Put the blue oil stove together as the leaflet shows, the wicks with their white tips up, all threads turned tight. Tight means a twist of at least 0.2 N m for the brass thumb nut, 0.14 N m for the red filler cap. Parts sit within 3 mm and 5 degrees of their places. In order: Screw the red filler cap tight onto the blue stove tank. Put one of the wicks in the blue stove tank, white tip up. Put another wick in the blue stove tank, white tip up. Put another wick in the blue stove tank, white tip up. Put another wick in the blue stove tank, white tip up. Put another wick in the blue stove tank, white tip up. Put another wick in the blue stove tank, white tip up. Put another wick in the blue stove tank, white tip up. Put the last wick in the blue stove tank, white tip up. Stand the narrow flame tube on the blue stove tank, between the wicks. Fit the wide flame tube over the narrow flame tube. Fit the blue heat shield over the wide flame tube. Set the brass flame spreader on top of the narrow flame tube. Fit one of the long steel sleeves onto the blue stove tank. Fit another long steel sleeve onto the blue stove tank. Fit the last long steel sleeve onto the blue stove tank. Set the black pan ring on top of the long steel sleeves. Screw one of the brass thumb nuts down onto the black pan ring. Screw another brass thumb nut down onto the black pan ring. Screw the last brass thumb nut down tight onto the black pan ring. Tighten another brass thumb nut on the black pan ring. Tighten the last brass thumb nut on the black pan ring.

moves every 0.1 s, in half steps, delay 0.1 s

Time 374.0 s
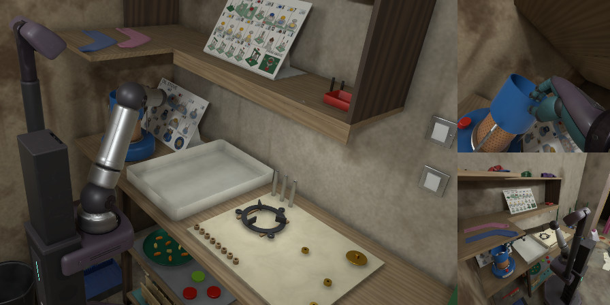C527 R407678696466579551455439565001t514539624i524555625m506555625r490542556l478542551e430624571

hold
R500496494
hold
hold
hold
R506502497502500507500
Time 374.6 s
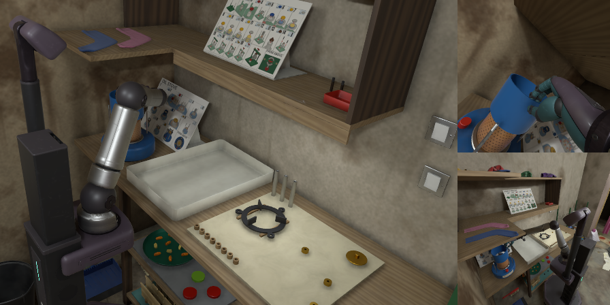C527 R407678696466579551455439565001t514539624i524555625m506555625r490542556l478542551e430624571

R511510500502500510500
R513524498500500511500
R510536498
R503548497502498504500
R501552496
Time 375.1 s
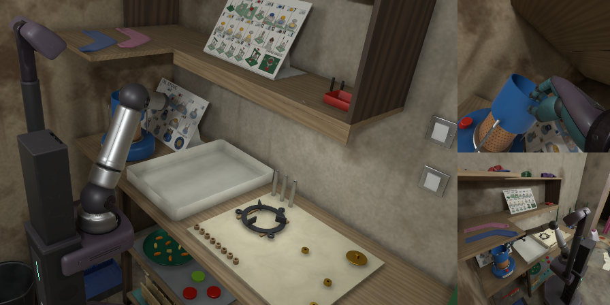C527 R409682696462577551459437565001t515539624i524555625m506555625r490542556l478542551e433626573

R500556497
R500556497
R500558497
R498554496
R500544497
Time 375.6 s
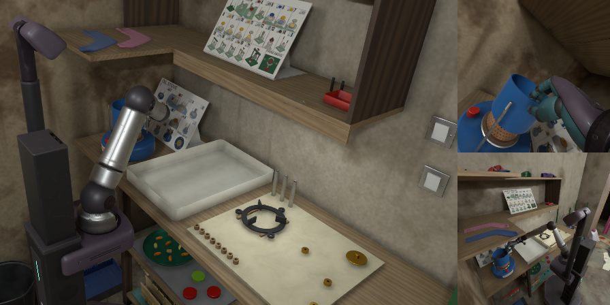C527 R409694696461577551458436565001t515539624i524555625m506555625r490542556l478542551e437630577

R500532497
R501524496
R501518496
hold
R500502497
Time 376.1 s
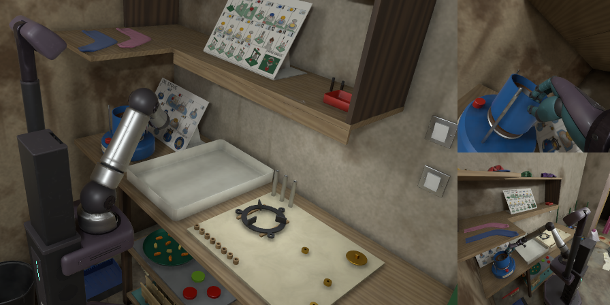C527 R409702696461577551458436565001t515539624i524555625m506555625r490542556l478542551e439632580

hold
hold
R498500496
R498504496
R496508496
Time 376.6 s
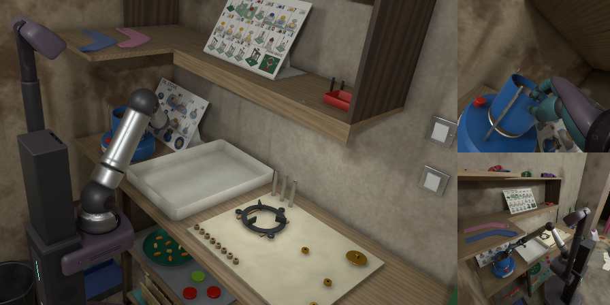C527 R409703696461577551458436565001t515539624i524555625m506555625r490542556l478542551e439633580

R497510497
R497510497501500501500
R500510497
R500510497
R500510497
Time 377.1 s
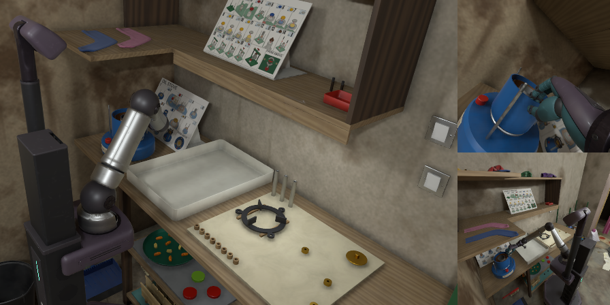C527 R408706696461577551459436565001t515539624i524555625m506555625r490542556l478542551e440634581

R500510497
R500510497
R500510497
R500508497
hold
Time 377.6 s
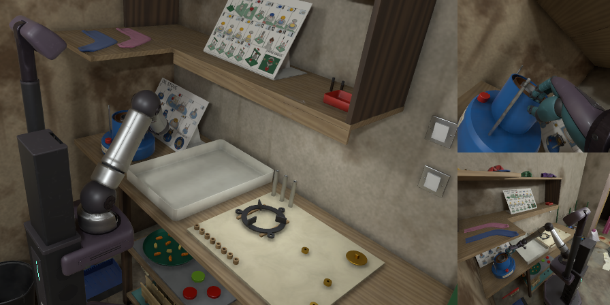C527 R408709696461577551459436565001t515539624i524555625m506555625r490542556l478542551e441635582

R500496497
R500496497
hold
hold
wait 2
R497496500496500499500
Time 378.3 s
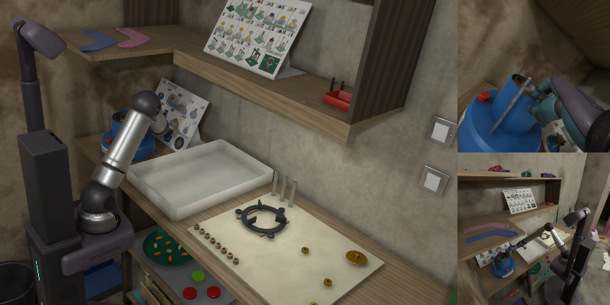C527 R408709696461577551459436565000t515539624i524555625m506555625r490542556l478542551e441635583

R494496503493500496500
hold
R496496502497500497500
Rt503520492m500490495
R496498502500500500500
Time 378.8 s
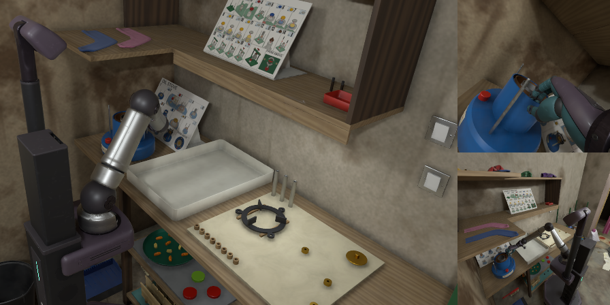C527 R408708696463579548457439567000t515539624i524555625m506554625r490542556l478542551e439634583

hold
hold
Rt500501499i500499500m500501500l501500500
Rt500491500i500499500m500501500
R496500499t501492500
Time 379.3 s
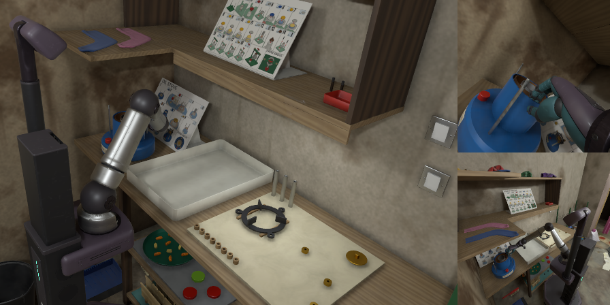C527 R408708696463579548458439567003t515537624i524555625m507553625r490542556l478542551e439634583

Rt501491500i500500499
Rt500489500i500501500m500501501
Rt498488500
Rt498494500m500501500
hold
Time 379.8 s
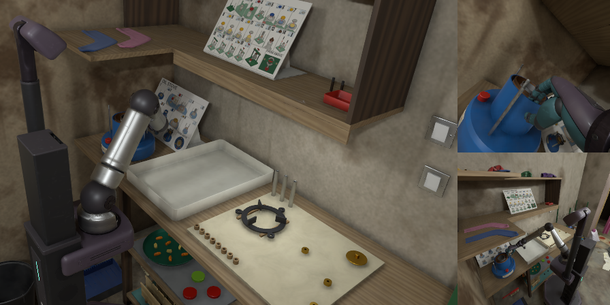C527 R408708697463579549458439567018t515521624i524555625m507552625r490543556l479542551e439634583

R497502497t499501500
R497502497499500499500
hold
Rm500501500
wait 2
R497486497
R497470497
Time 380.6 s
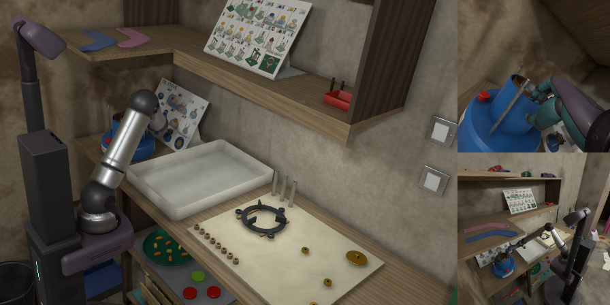C527 R408708696463579548458439567018t513521624i524555625m507552624r490543556l479542551e439634583

R497460497
R500460497
R500474497
Rt500499500
hold
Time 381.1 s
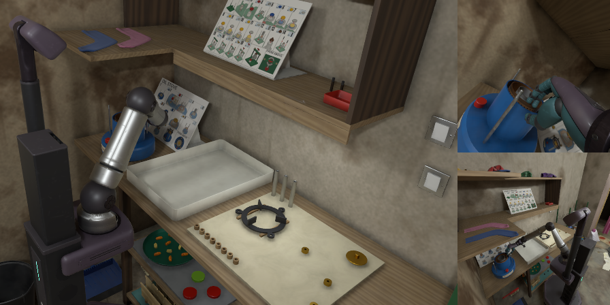C527 R408702697463580548457440568018t513521624i524555625m507553624r490543556l479542551e437632580

hold
R500484497
R500470497
R500462497
R500466497
R500476497
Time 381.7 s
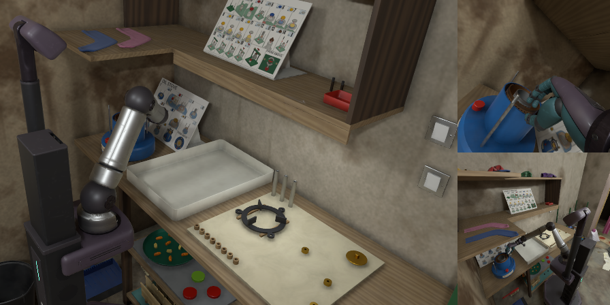C527 R408698697463580548457440568019t513520624i524555625m507553624r490543556l479542551e435630579

hold
hold
hold
B500499500
B500493500
B500481500
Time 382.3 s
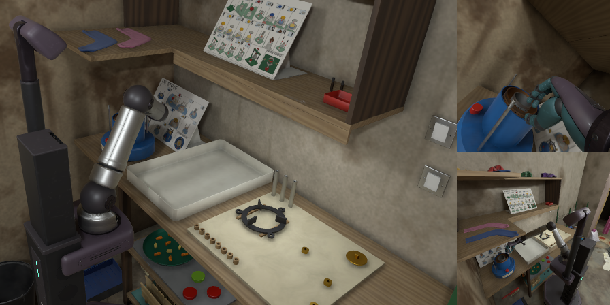C527 R408695697463580548457440568019t513520624i524555625m507553624r490543556l479542551e435629578

B500467499
B499454499
B499445499
B499439499
B500437499
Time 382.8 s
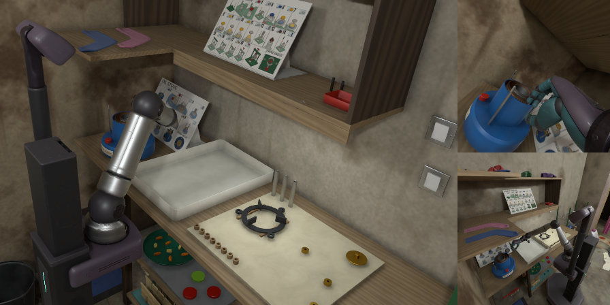C527 R420695682463580548458440568019t513520624i524555625m507553624r490543556l479542551e447629563

B500437499
B500442499
B499449499
B499460500
B500472500
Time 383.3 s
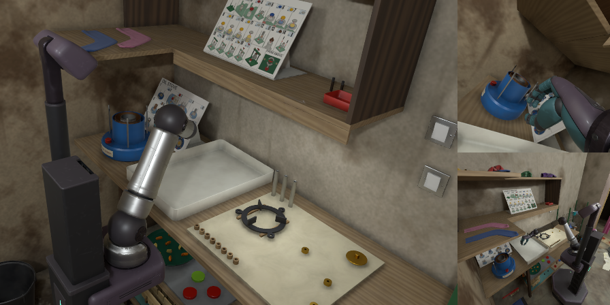C527 R442695658463580548458440568019t513520624i524555625m507553624r490543556l479542551e468629539

B500486500
hold
hold
hold
hold
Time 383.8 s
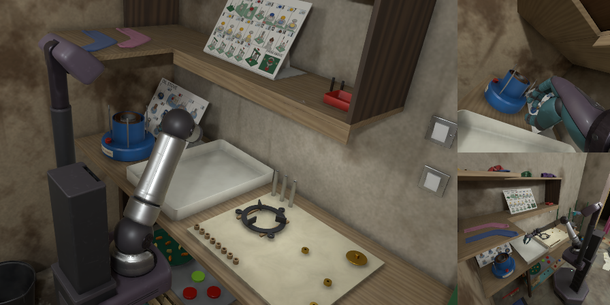C527 R446695653463580548458440568019t513520624i524555625m507553624r490543556l479542551e473629534

hold
R512488487500508500500t502504500i500514500m500517501r500498510l501497508
R526482478499516501500
R552478461496526502500
R575484449494536503500l500500502
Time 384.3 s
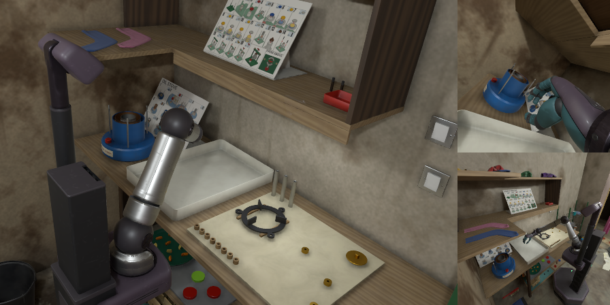C527 R448694651465580549461440569028t515523624i524565625m507566625r490540564l479539557e472628531

R590494439493542502500
R594502434492546503500
R595506436492548503500
R595508436493548504500
R592508436493548504500
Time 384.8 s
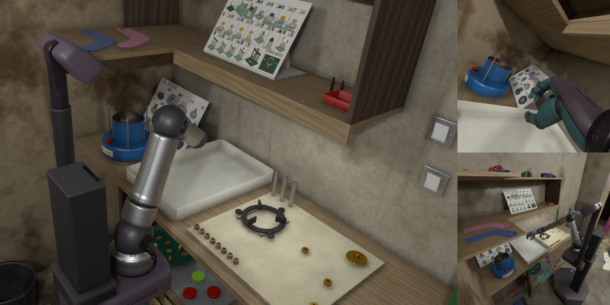C527 R467693640479582554485443581030t515524624i524569625m507570625r490541566l479539559e468621518

R592510436492546506500
R591512437490546505500
R593514439490546505500
R593514439492546506500
R594514437490546507500
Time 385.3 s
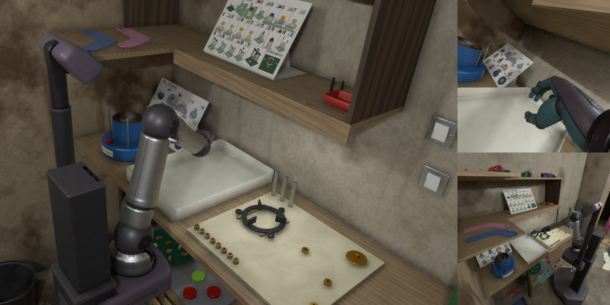C527 R487696627494584553516448584030t515524624i524569625m507570625r490541566l479539559e462617509

R594514437492548509500
R595514436490548507500
R598516436492546509500
R601516435492546509500
R604516433490546510500
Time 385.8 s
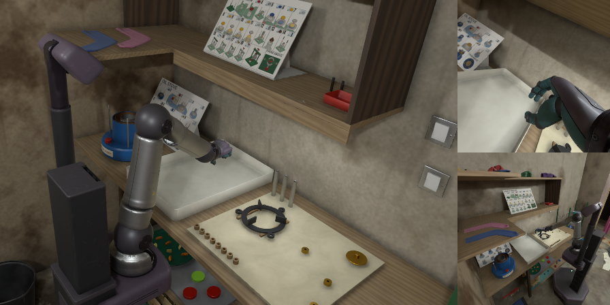C527 R508700614507588548547455576030t515524624i524569625m507570625r490541566l479539559e459616505

R607518432490546510500
R611520428490546510500
R613520428490544510500
R615520426489542512500
R618522426489540512500
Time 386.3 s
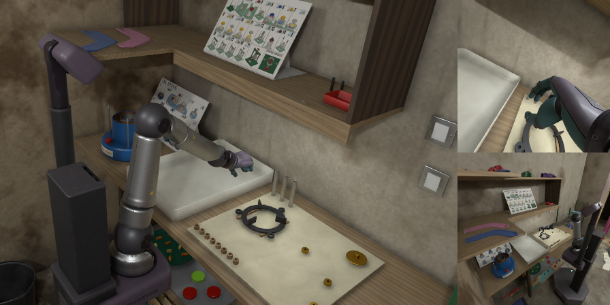C527 R532704599514591538574465558030t515524624i524569625m507570625r490541566l479539559e458616508

R618524426489538512500
R618524426489536512500
R618522426490532510500
R616522425490530510500
R615524426490528510500
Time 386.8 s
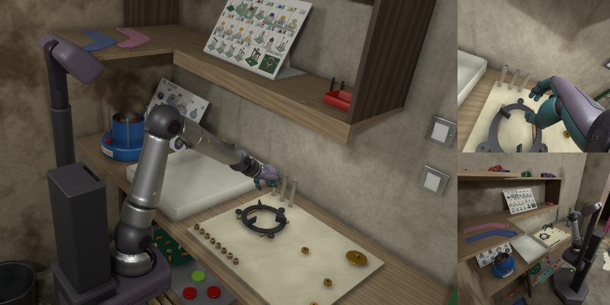C527 R557710584514595527590476537030t515524624i524569625m507570625r490541566l479539559e467619513

R615526426490524510500
R616528428490520510500
R618528426490518510500e589536490
R616528428490516510500e590542488
R615528426489514509500e590548485
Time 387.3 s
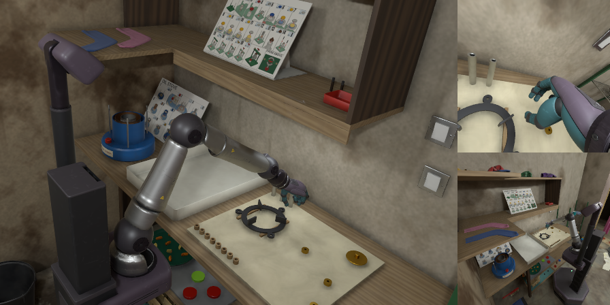C527 R582716568510598517596486523030t515524624i524569625m507570625r490541566l479539559e484625513

R613530428490510507500
R613530428490508507500
R613532428492504506500
R613532428490502505500
R613536428490498505500
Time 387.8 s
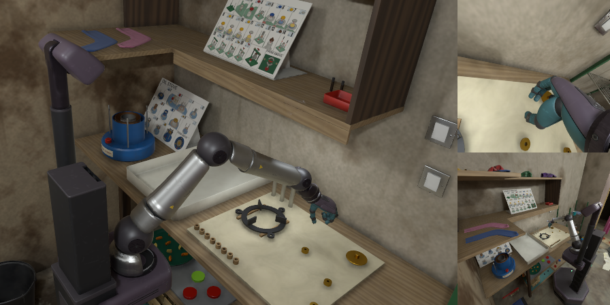C527 R607722553504599509599494516030t515524624i524569625m507570625r490541566l479539559e503637509

R612538429490496505500
R609544432492494503500
R602546437493494502500
R579546450494494500500
R552546464494494500500
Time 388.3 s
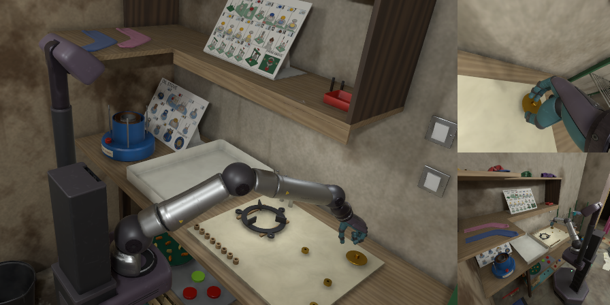C527 R631732538500600502598499519030t515524624i524569625m507570625r490541566l479539559e522658503

R526544481
R510542493
R501528499
R497514500501500499500
hold
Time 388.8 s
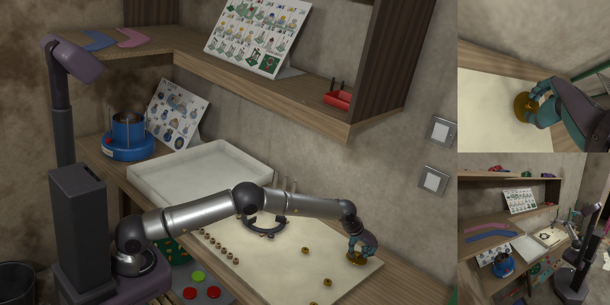C527 R638741533500600500598500522030t515524624i524569625m507570625r490541566l479539559e528670502

hold
hold
R497500503
R496500507
hold
hold
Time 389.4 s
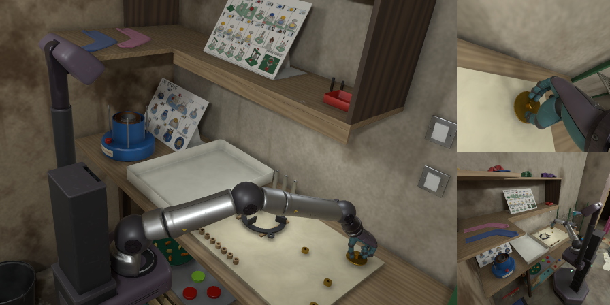C527 R638741533500600500598500522030t515524624i524569625m507570625r490541566l479539559e528670502

hold
Rt500500501
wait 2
Rt501506500i499496500m500496500
hold
Rt501507499i500496500m500495500
Rt500506499i500496500m500495500
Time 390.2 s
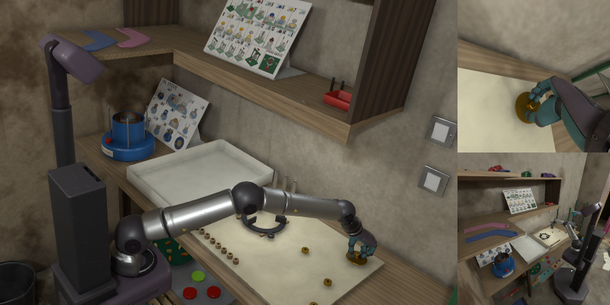C527 R637741534500600500598500522024t515527625i523566625m507567625r490541566l479539559e528670502

Rt500506499i500496500m500495500
Rt500504500i500496500m500495500
Rt500504500i500496500m500495500
Rt500499500i500496500m500495500
Ri500496500m499500500
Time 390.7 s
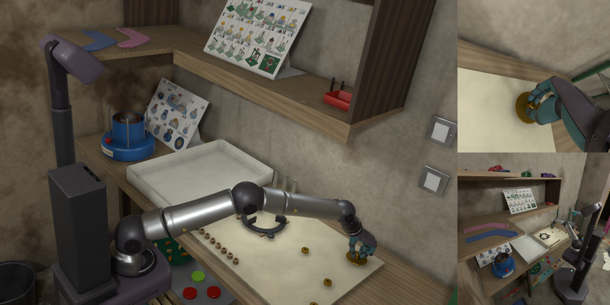C527 R637741534500600500598500522012t515533625i524560625m507560625r490541566l479539559e528670503

Ri500495500
Ri500495500
Rt500501500i500499500m500499500
Rt501508498i499498499m500496499r500500499
Rt501515495i499495497m500493497r500500497l500500497
Rt502518494i498492496m500492496
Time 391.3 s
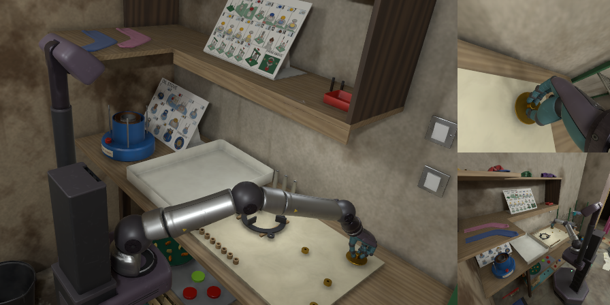C527 R638741534500600501598500522010t515532624i524556626m506559625r490541566l479539559e528670503

Rt501516495r500500497
R497490500r500500497l501501498
R496474502l501501498
R482456511500498500500r500500497l501501498
R457444526499494499500l500500498
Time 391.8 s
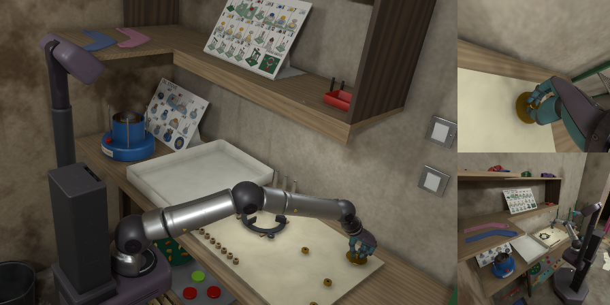C527 R637741534500600500598500522007t515534624i524555625m506558625r490540561l479540555e527669503

R429442544500488500500r500501497l500500498
R407442559500486500500
R395446566500484500500r500501498l500501498
R388450571500482500500
R387454572500480500500
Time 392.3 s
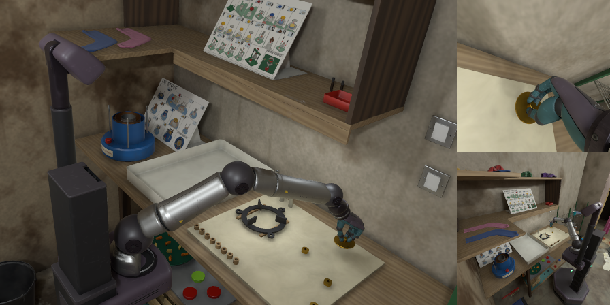C527 R623729543500600500596500529007t515534624i524555625m506558625r490541558l479541552e518651504

R387456572500478500500i499493498r499501499l500501499
R385456574499478501500
R385458574499478501500
R385460574501478501500
R387462572501476501500
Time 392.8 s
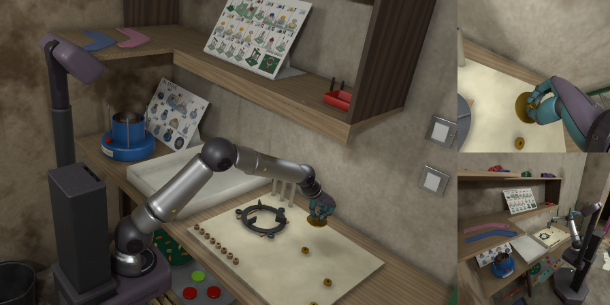C527 R599720559500600500590500544007t515534624i524555625m506558625r490542556l478542551e503636505

R385462574501474501500
R385462574499474501500
R385464574499474501500e450468495
R385464574500474500500
R387464572500474500500
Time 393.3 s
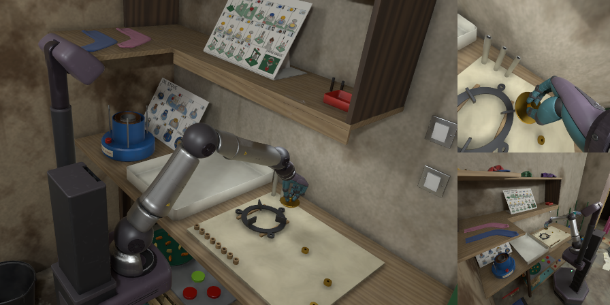C527 R575712575500600500581500559007t515534624i524555625m506558625r490542556l478542551e490627506

R385464574501474501500
R384466572501472501500
R384466572501472501500
R385466574500472500500
R387466572500472500500
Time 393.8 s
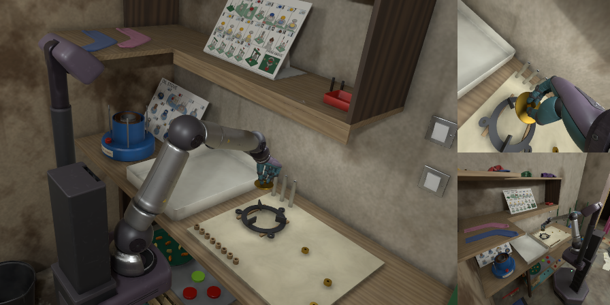C527 R550705591500600500567500574007t515534624i524555625m506558625r490542556l478542551e480622505

R385468574499472501500
R387466572500472500500
R384468572500472500500
R384468572500474500500t503515495i498493497r500501499
R384468572501474501500
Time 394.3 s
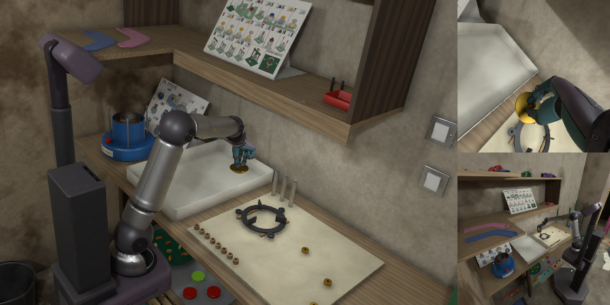C527 R526698607500600500550500586007t515534624i524555625m506558625r490542556l478542551e474620508

R385470574501474501500
R385470574501474501500
R384470572500474500500
R384470572500474500500
R384472572501474501500
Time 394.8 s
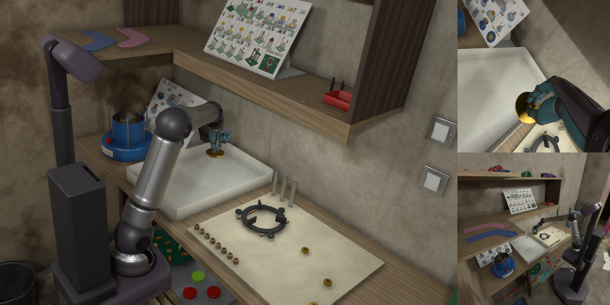C527 R501692623500600500533500595007t515534624i524555625m506558625r490543556l478542551e472620513

R384472572501476501500e503518549
R384472572501478501500
R387474572500478500500
R384476572500478500500
R384478572500480500500
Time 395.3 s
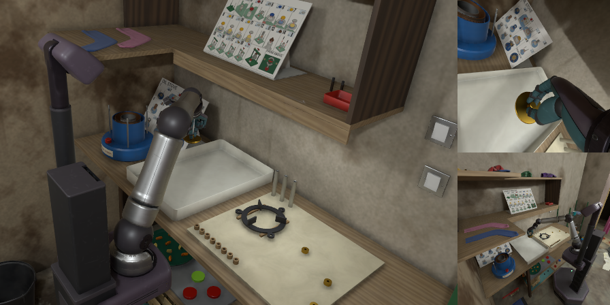C527 R476686640500600500515500599007t515534624i524555625m506558625r490543556l478542551e471624524

R384478572501480501500
R384482572501482501500
R387488572501482501500
R399498562501486499500
R424510547501490499500
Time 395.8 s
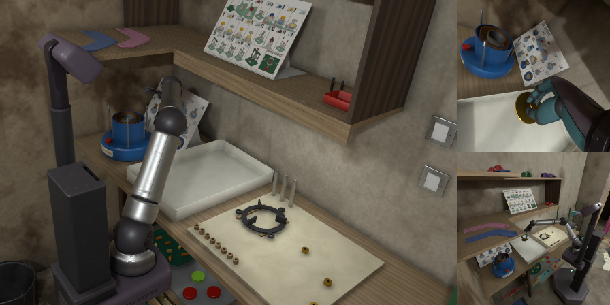C527 R451683656499600499501501600007t515534624i524555625m506558625r490543556l478542551e466632540

R450514527503494500500
R475510512501496501500
hold
hold
hold
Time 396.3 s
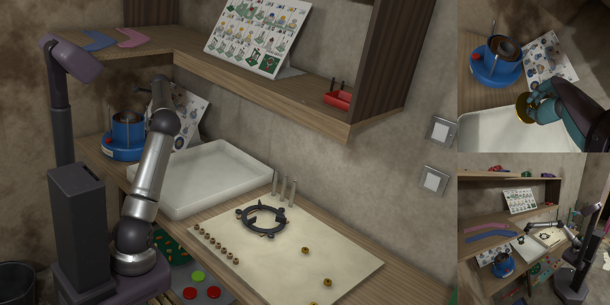C527 R440685663500600500495500600007t515534624i524555625m506558625r490543556l478542551e461637548

B500501500
B500507500
B500517500
B500529500
R497500500 B500540501
B500549501
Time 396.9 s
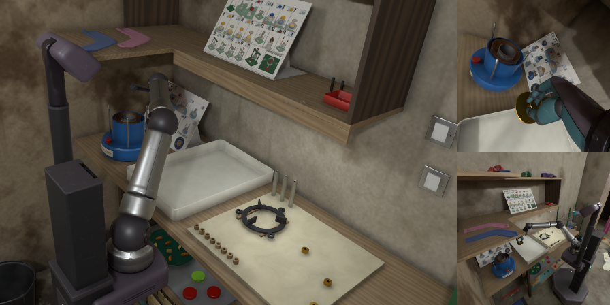C527 R436685667499600500495500600007t515534624i524555625m506558625r490543556l478542551e457637553

B500556501
B500561500
B500563500
B500563501
B500560501
